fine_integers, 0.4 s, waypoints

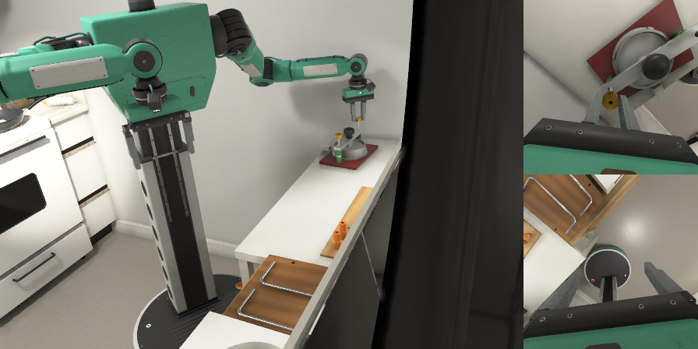R 485 -125 370, 0 0 -100, 0 -100 0, 110. L 71 746 131, 0 0 -100, -32 -95 0, 27. Base. Camera 1375 -325 724, -81 39 -43, 48 87 -11
48473,-12525,36977,31405,-7,-37,11000,7121,74560,13101,-30988,5050,-9,2695,0,0,0

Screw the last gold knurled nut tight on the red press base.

48450,-12502,37032,31415,-6,-39,11000,6975,74542,12997,-30874,5686,110,35,3,3,4
